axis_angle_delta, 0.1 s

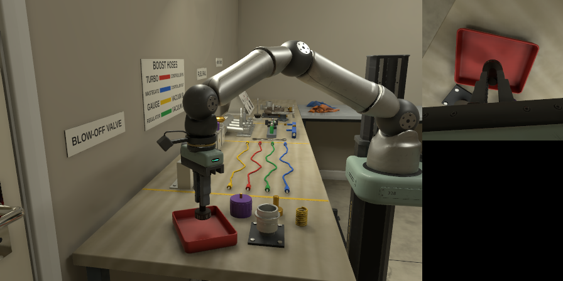R 437 -519 90, 0 0 -100, -71 -71 0, 14. Base. Camera 1146 -349 400, -95 -20 -23, -20 98 -1

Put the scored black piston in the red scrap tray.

position: -0.1 0.0 -0.6; gripper: 0.7
base: 0.0 0.0 0.0
